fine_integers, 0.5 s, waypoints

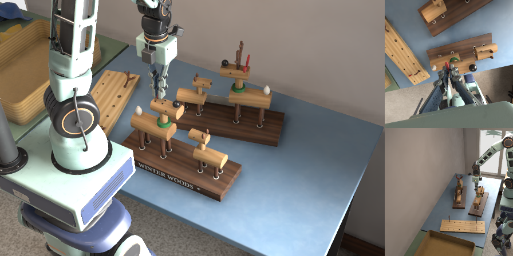R 354 -10 264, -2 2 -100, 2 -100 -2, 5. Base. Camera -602 -708 1208, 63 38 -68, 51 -86 -2
35366,-1037,26386,-31209,-275,263,467,0,0,0

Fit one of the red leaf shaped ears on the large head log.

35246,-1082,26378,-31278,-316,319,2166,-6,4,0
